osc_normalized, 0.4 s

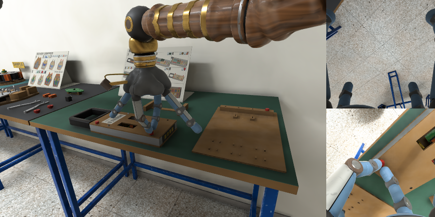R 413 -208 60, 0 0 -100, 100 -4 0, 2, tips 0 -10 179, 146 0 157, 0 12 179, -145 0 159. L 249 868 216, 0 0 -100, 0 -100 0, 195, tips 0 110 179, 110 0 179, 0 -110 179, -110 0 179. Base. Camera -25 -467 306, 84 41 -35, 42 -91 -6

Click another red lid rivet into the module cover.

[-0.001, 0.003, -0.048, 0.000, 0.000, 0.000, 1.00, 0.000, 0.038, -0.017, -0.030, 0.000, 0.026, 0.000, -0.053, -0.027, 0.032, 0.000, 0.028, 0.000, 0.000, 0.000, 0.000, 0.000, 0.000, -1.00, 0.000, 0.000, 0.000, 0.000, 0.000, 0.000, 0.000, 0.000, 0.000, 0.000, 0.000, 0.000, 0.000, 0.000, 0.000]
